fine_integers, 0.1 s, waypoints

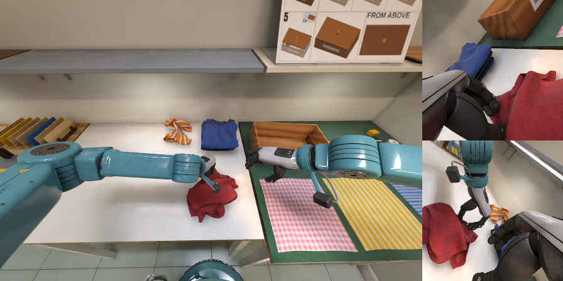R 392 -155 952, 11 13 -98, 64 75 17, 52, tips 15 13 124, 21 80 125, 4 81 126. L 448 6 840, 0 0 -100, -92 38 0, 24, tips 15 -27 124, 21 -67 125, 4 -65 125. Base. Head -1 46. Camera 158 -1 1339, 70 -1 -72, -2 -100 0
39198,-15526,95249,10568,28848,2529,5212,1464,1338,12421,2121,8031,12538,400,8070,12554,44820,564,83959,17483,-26091,-81,2445,1532,-2670,12397,2074,-6686,12511,423,-6545,12535,0,0,0,-172,8005

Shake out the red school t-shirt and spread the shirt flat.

39170,-15572,95244,10699,28816,2558,5182,1443,1329,12418,2117,8025,12488,402,8023,12602,44621,668,83859,17375,-26183,-41,1796,1529,-2889,12395,2074,-6286,12511,423,-6045,12535,1,36,1,-172,8005
